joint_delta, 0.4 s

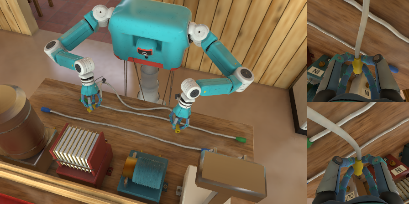R joints 58 46 -45 110 62 -91 47, 494 -163 102, 32 17 -93, 89 27 36, 24, tips 0 -15 121, 17 0 122, 0 22 123, -21 0 123. L joints 55 62 -44 112 71 -86 37, 488 266 106, 29 -10 -95, -90 31 -31, 24, tips 0 15 122, 17 0 121, 0 -22 123, -21 0 122. Torso joints 441. Base. Camera 1088 268 1011, -61 -13 -78, -26 96 5

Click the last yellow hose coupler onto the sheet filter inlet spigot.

R572370448326503565317485t500534468i455500447m500451444r548500445 L546422465363518529282485t500465467i455500448m500549444r548500447 B500500500
